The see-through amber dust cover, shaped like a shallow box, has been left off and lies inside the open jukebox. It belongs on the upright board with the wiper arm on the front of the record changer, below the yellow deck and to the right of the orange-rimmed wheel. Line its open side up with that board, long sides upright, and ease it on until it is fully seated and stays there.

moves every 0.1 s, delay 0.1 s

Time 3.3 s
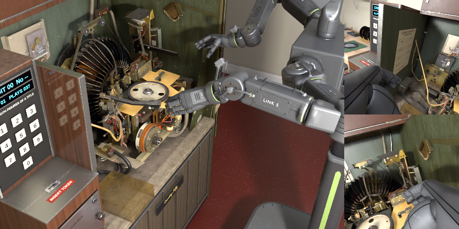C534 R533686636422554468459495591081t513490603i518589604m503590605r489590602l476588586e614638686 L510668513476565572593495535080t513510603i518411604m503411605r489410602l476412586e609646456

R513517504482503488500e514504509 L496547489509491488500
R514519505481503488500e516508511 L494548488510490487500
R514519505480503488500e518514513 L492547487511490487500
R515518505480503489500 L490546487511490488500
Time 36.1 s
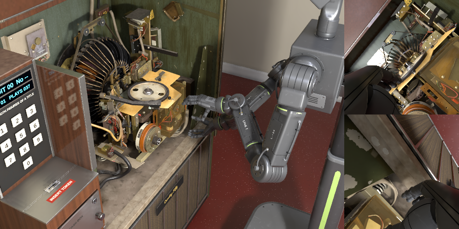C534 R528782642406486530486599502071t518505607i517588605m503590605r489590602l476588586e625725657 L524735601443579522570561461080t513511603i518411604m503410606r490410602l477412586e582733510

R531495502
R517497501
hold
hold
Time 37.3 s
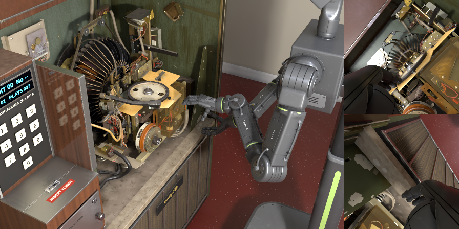C534 R541780643406486530486599502081t513490603i517588605m503590605r489590602l476588586e636724663 L524735601443579522570560461080t513511603i518411604m503410606r490410602l477412586e582733510

hold
hold
hold
hold
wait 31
done
